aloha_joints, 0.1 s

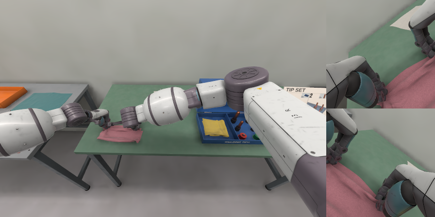R joints 106 11 -112 98 -140 70 -80, 672 172 20, -1 0 -100, 100 9 -1, 0, tips 22 52 151, 30 68 154, 6 65 153. L joints 80 69 -80 108 45 -45 47, 686 360 22, 0 0 -100, -99 15 1, 0, tips 21 -51 153, 32 -61 154, 6 -57 153. Torso joints 479. Base. Head 0 44. Camera 198 0 646, 72 0 -69, 0 -100 0
[1.401, 1.207, -1.405, 1.889, 0.784, -0.784, 0.816, 0.00, 0.021, -0.051, 0.153, 0.032, -0.061, 0.154, 0.006, -0.057, 0.153, 1.852, 0.184, -1.954, 1.711, -2.438, 1.224, -1.400, 0.00, 0.022, 0.052, 0.151, 0.030, 0.068, 0.154, 0.006, 0.065, 0.153, 0.479, 0.000, 0.000, 0.000, 0.000, 0.767]

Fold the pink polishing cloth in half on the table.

[1.411, 1.214, -1.397, 1.899, 0.800, -0.796, 0.806, 0.00, 0.025, -0.074, 0.144, 0.029, -0.045, 0.147, 0.007, -0.052, 0.150, 1.865, 0.190, -1.947, 1.722, -2.425, 1.232, -1.406, 0.00, 0.023, 0.070, 0.144, 0.029, 0.055, 0.149, 0.006, 0.062, 0.152, 0.479, 0.000, 0.000, 0.000, -0.001, 0.767]
